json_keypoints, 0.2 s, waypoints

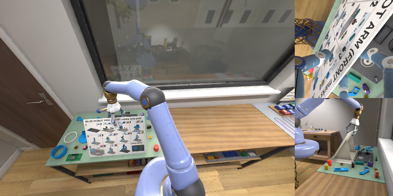R 454 331 1043, -25 0 -97, 97 0 -25, 59, tips 0 -36 147, 33 19 147, -34 19 147. Base. Camera 24 145 1624, 75 -6 -66, -8 -100 0
{"arm": {"points": [483.9, 330.9, 1159.0, 415.4, 331.1, 1052.8, 492.4, 331.3, 1032.9], "thumb": [0.0, -36.0, 147.1], "index": [33.2, 19.5, 146.8], "middle": [-33.5, 19.3, 146.8]}, "base": [0.0, 0.0, 0.000]}

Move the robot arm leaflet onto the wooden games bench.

{"arm": {"points": [483.9, 331.0, 1159.0, 420.4, 331.1, 1051.5, 487.4, 331.3, 1034.2], "thumb": [0.0, -30.0, 147.1], "index": [28.7, 16.5, 146.8], "middle": [-28.5, 16.3, 146.8]}, "base": [0.0, -0.1, 0.000]}
